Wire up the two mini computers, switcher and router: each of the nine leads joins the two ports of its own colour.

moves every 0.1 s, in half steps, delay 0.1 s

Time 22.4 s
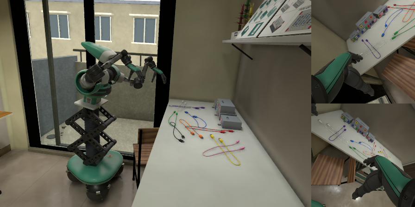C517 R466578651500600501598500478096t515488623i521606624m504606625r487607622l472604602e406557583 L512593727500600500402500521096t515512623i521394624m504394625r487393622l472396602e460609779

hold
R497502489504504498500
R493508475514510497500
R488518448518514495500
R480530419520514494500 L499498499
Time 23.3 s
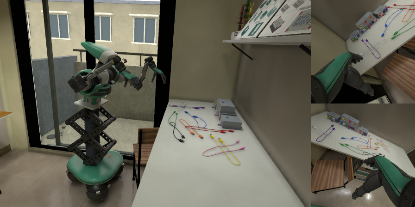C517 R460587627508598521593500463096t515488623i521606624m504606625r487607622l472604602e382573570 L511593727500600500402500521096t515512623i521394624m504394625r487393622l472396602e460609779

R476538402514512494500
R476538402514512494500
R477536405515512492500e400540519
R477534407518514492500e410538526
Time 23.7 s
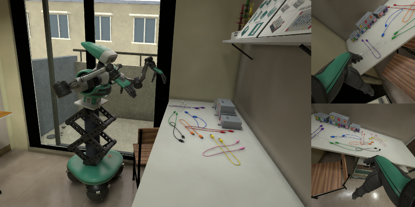C517 R455596607515594530589500455096t515488623i521606624m504606625r487607622l472604602e357583570 L511593727500600500402500521096t515512623i521394624m504394625r487393622l472396602e460609779

R482526429517514491500e433530525
R488516457514514491500
R495508482508510494500
R498502496504504498500
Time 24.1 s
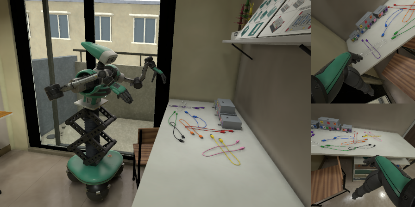C517 R452600594525589539585500447096t515488623i521606624m504606625r487607622l472604602e342590576 L511593727500600500402500521096t515512623i521394624m504394625r487393622l472396602e460609779

hold
hold
hold
B502496499
B506491496
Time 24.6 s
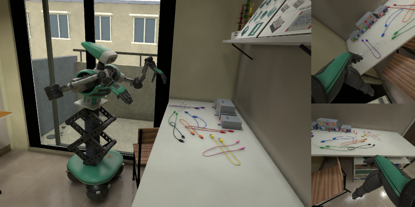C517 R452601593526588540584500446096t515488623i521606624m504606625r487607622l472604602e341590576 L512593727500600500402500521096t515512623i521394624m504394625r487393622l472396602e460609779

B510484494
B514478491
B517471489
B521466487
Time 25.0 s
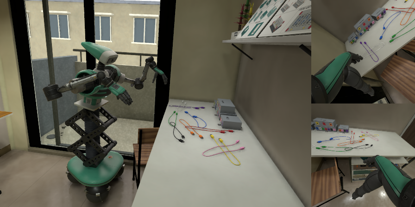C517 R452600586526588539583500444096t515488623i521606624m504606625r487607622l472604602e341590570 L514593718500600500403500523096t515512623i521394624m504394625r487393622l472396602e464609771

B524461485
B526457483
B528452481
B531448480
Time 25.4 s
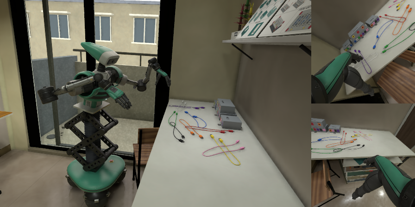C517 R453600564528588538581500441096t515488623i521606624m504606625r487607622l472604602e341590553 L521593693500600500404500527096t515512623i521394624m504394625r487393622l472396602e473609748

B533445479
B535442477
B536440476
B536439476
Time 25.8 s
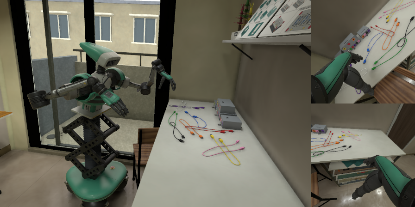C517 R453600532530588536577500436096t515488623i521606624m504606625r487607622l472604602e340590529 L529593657500600500406500534096t515512623i521394624m504394625r487393622l472396602e484609715

B536438476
B537438476
B537439477
B536440477
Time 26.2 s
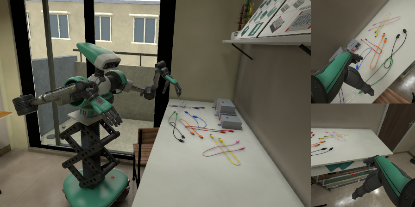C517 R449600496533588534572500430096t515488623i521606624m504606625r487607622l472604602e337590501 L534593615500600500409500540096t515512623i521394624m504394625r487393622l472396602e494609676

B534442478
B533445478
B531449480
B529453481
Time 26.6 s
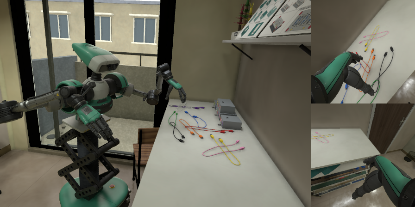C517 R444601463535588532567500426096t515488623i521606624m504606625r487607622l472604602e332590476 L537593576500600501411500546096t515512623i521394624m504394625r487393622l472396602e501609640

B526457483
B523461485
B520467487
B517473489
